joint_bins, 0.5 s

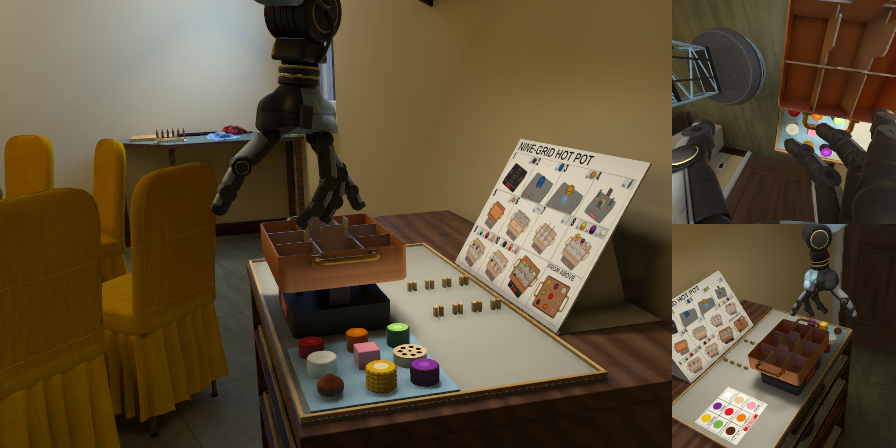R joints 56 42 58 116 -43 55 35, 593 -109 230, -12 2 -99, 98 -14 -12, 134, tips 0 -103 169, 30 115 165, 0 54 178, -30 12 180. Torso joints 586. Camera 254 -1009 424, 40 89 -23, 90 -42 -4

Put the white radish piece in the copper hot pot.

153 137 116 136 118 133 99 236 128 123 125 128 128 128 128 128 128 128 112 120 127
